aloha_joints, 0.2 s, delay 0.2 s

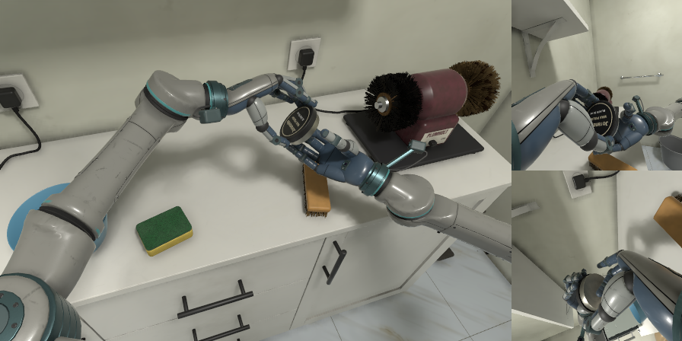R joints 47 37 117 111 136 -12 -106, 557 89 212, 16 73 66, 78 32 -54, 63, tips 3 -7 121, 22 103 119, 5 40 110, -15 101 119, -29 102 98. L joints 97 63 87 89 150 62 121, 556 119 228, -20 -74 -64, -61 60 -51, 69, tips 15 -5 123, 21 -88 123, 4 -88 123, -12 -83 120, -28 -83 106. Torso joints 701. Camera 114 260 610, 65 -11 -75, -12 -99 5
[1.690, 1.100, 1.511, 1.558, 2.613, 1.086, 2.117, 0.74, 0.015, -0.005, 0.123, 0.021, -0.088, 0.123, 0.004, -0.088, 0.123, -0.012, -0.083, 0.120, -0.028, -0.083, 0.106, 0.816, 0.648, 2.045, 1.931, 2.379, -0.208, -1.847, 0.68, 0.003, -0.007, 0.121, 0.022, 0.103, 0.119, 0.005, 0.040, 0.110, -0.015, 0.101, 0.119, -0.029, 0.102, 0.098, 0.701]

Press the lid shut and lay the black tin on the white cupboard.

[1.711, 1.097, 1.502, 1.542, 2.587, 1.110, 2.126, 0.58, 0.016, -0.040, 0.116, 0.020, -0.066, 0.123, 0.004, -0.074, 0.121, -0.011, -0.078, 0.120, -0.028, -0.083, 0.107, 0.761, 0.661, 2.087, 1.942, 2.328, -0.176, -1.840, 0.66, 0.003, -0.007, 0.121, 0.021, 0.101, 0.120, 0.005, 0.039, 0.110, -0.013, 0.099, 0.119, -0.028, 0.101, 0.098, 0.701]
